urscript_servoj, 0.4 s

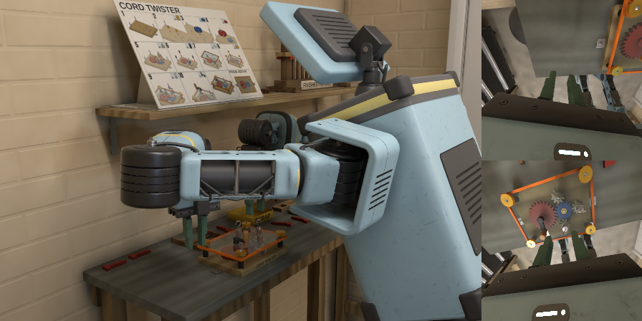R joints 110 9 -83 103 -92 97 -84, 398 34 144, 1 0 -100, -3 -100 0, 36. L joints 124 64 -102 128 92 -85 46, 387 278 126, 0 0 -100, -30 -96 0, 23. Torso joints 437. Base. Camera -363 1039 540, 61 -76 -21, -78 -63 -1
servoj([1.9158, 0.1529, -1.4496, 1.7983, -1.6119, 1.6909, -1.4708]) # right
rq_move(171) # right
servoj([2.1706, 1.1198, -1.7853, 2.2416, 1.6119, -1.4907, 0.8101]) # left
rq_move(201) # left
set_torso([0.437])
set_base([0.000, 0.000, 0.0000])

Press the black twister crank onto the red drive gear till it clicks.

servoj([1.9261, 0.4249, -1.3819, 2.1743, -1.5131, 1.7365, -1.3595]) # right
rq_move(113) # right
servoj([2.1667, 1.1191, -1.7878, 2.2401, 1.6090, -1.4884, 0.8095]) # left
set_torso([0.438])
